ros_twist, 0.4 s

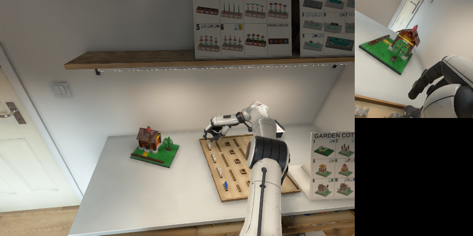R 756 -125 71, 5 28 -96, 34 90 28, 0, tips 27 68 172, 30 108 178, 7 44 131, -13 47 96, -28 49 86. Base. Camera 32 147 705, 84 -7 -54, -9 -100 0

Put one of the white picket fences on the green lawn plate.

twist: {linear: {x: 0.000, y: -0.004, z: 0.001}, angular: {x: -0.01, y: 0.00, z: 0.03}}
gripper: {position: 0.000}
thumb: {thumb_x: 0.000, thumb_y: 0.000, thumb_z: 0.000}
index: {index_x: 0.000, index_y: 0.000, index_z: 0.000}
middle: {middle_x: 0.002, middle_y: 0.000, middle_z: -0.003}
ring: {ring_x: 0.000, ring_y: 0.000, ring_z: 0.000}
little: {little_x: 0.000, little_y: 0.000, little_z: 0.000}
cmd_vel: {linear: {x: 0.000, y: 0.000}, angular: {z: 0.000}}
